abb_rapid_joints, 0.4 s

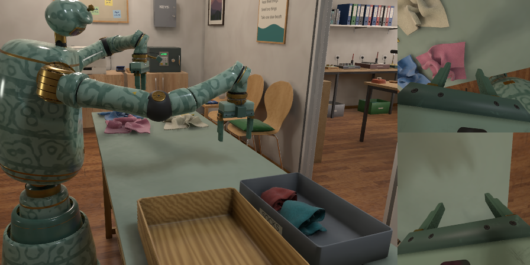R joints 87 28 -47 54 111 -139 -22, 650 -317 123, 1 2 -100, 100 2 1, 95. L joints 123 51 -92 121 148 -118 81, 419 207 211, 1 0 -100, -50 -87 0, 60. Torso joints 246. Base. Camera 153 -1383 469, 31 91 -28, 95 -32 2
T_ROB_R: MoveAbsJ [87.1,28.4,-47.4,54.3,111.3,-138.9,-22.3], vmax, fine, tool0;
T_ROB_R: g_MoveTo 95.1;
T_ROB_L: MoveAbsJ [123.0,50.9,-91.8,121.1,148.3,-117.8,80.8], vmax, fine, tool0;
T_ROB_L: g_MoveTo 59.6;
Set_torso [246.0];
Set_base [0.0,0.0,0.0];

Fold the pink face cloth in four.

T_ROB_R: MoveAbsJ [87.1,28.5,-47.3,54.2,111.1,-138.8,-22.6], vmax, fine, tool0;
T_ROB_L: MoveAbsJ [123.1,50.6,-91.8,121.0,148.3,-117.8,81.0], vmax, fine, tool0;
Set_base [0.1,62.1,0.2];
